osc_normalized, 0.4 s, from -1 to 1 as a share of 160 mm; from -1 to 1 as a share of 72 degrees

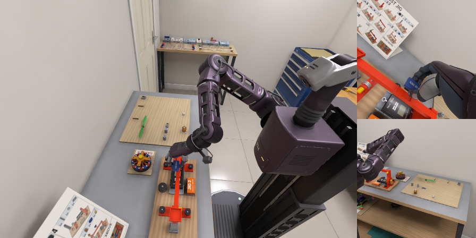R 453 67 1056, 5 6 -100, 100 0 5, 19, tips 12 24 105, 20 56 105, 5 56 105, -9 35 47, -18 35 43. Base. Camera 444 426 1614, 2 -75 -66, -100 -7 4

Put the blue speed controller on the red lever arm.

[-0.035, 0.008, -0.045, 0.001, -0.006, 0.000, 0.89, 0.000, 0.000, 0.000, 0.000, 0.000, 0.000, 0.000, 0.000, 0.000, 0.000, 0.000, 0.000, 0.000, 0.000, 0.000, 0.000, 0.000, 0.000]
